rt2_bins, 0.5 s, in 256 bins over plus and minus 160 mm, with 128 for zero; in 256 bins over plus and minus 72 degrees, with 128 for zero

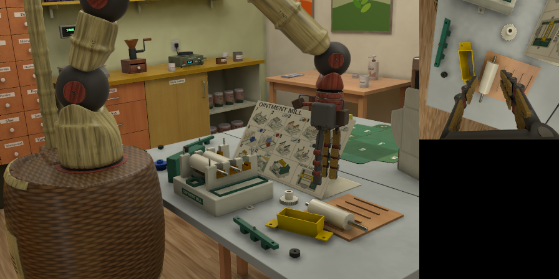R 517 -328 842, -9 0 -100, 90 43 -8, 55. Base. Camera -219 -1152 1254, 44 85 -28, 88 -47 -6

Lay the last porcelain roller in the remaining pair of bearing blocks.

0 127 110 100 128 121 97 149 128 128 128
